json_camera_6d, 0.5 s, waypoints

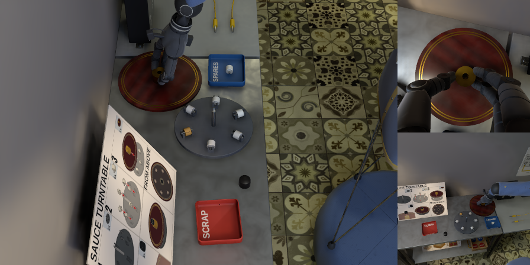R -110 -176 1953, -32 64 70, -14 -76 63, 33, tips 0 -27 176, 15 29 178, -15 28 178. Base. Camera 1422, -1 -64 -77
{"arm": {"position": [-0.110, -0.176, 1.953], "rotation": [-0.937, -0.101, -0.334, -0.143, -0.761, 0.633], "gripper": 0.033, "thumb": [0.000, -0.027, 0.176], "index": [0.015, 0.029, 0.178], "middle": [-0.015, 0.028, 0.178]}, "base": [0.000, 0.000, 0.000]}

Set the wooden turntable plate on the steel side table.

{"arm": {"position": [-0.105, -0.195, 1.911], "rotation": [-0.936, -0.079, -0.343, -0.168, -0.755, 0.634], "gripper": 0.030, "thumb": [0.000, -0.024, 0.175], "index": [0.015, 0.026, 0.177], "middle": [-0.015, 0.026, 0.177]}, "base": [0.000, 0.000, 0.000]}
